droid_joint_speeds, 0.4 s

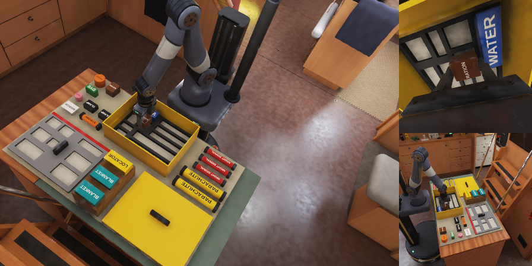R joints 24 30 123 0 28 65, 317 -115 82, -1 0 -100, -100 -1 1, 58. Torso joints 553. Base. Camera 985 354 1191, -56 -16 -81, -52 83 19

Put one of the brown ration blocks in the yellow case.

[0.00, 0.02, 0.00, 0.00, -0.02, 0.00, 0.55, 0.000, 0.000, 0.000, 0.000]
